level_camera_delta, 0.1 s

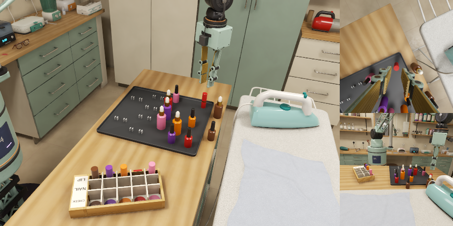R 185 580 1068, 0 100 0, 63 0 -78, 32. Camera 729, 2 58 81, 100 -4 0

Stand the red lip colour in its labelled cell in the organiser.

R500511500500500500500
